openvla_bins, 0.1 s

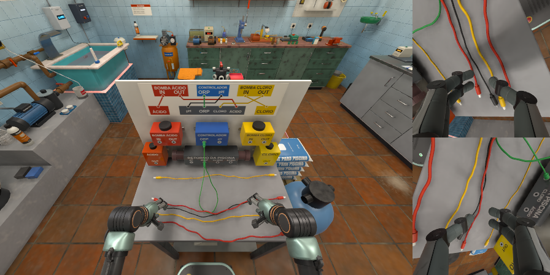R 209 291 626, -15 26 95, -50 -85 15, 25, tips 0 -22 146, 12 21 147, -12 21 146. L -207 327 656, 14 36 92, -56 80 -23, 25, tips 0 22 145, 12 -21 146, -12 -20 146. Base. Head 0 46. Camera 763, 0 -70 -72

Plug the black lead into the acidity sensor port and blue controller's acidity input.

137 129 131 121 137 135 51 128 128 128 128 128 128 128 128 128 120 127 129 122 119 122 51 128 128 128 128 128 128 128 128 128 128 128 128 128 128
